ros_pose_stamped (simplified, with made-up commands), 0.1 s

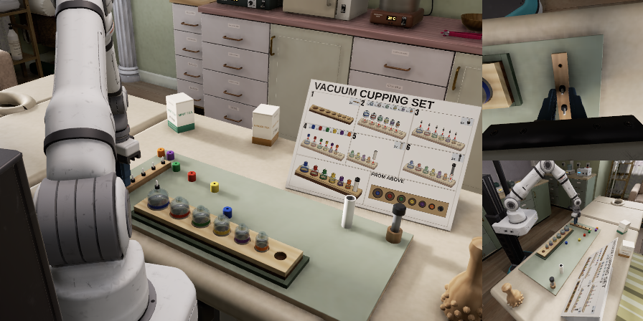R 567 212 58, 0 0 -100, 36 93 0, 20. Base. Camera -394 -309 698, 86 18 -48, 21 -98 1
pose: {position: {x: 0.5675, y: 0.2116, z: 0.0576}, orientation: {x: 0.185, y: 0.983, z: -0.001, w: 0.000}}
gripper: {position: 0.0197}
base: {forward: 0.0000, left: 0.0000, turn_left: 0.000}

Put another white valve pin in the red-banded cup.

pose: {position: {x: 0.5675, y: 0.2109, z: 0.0583}, orientation: {x: 0.185, y: 0.983, z: -0.001, w: 0.000}}
gripper: {position: 0.0000}
base: {forward: -0.0001, left: 0.0000, turn_left: 0.000}
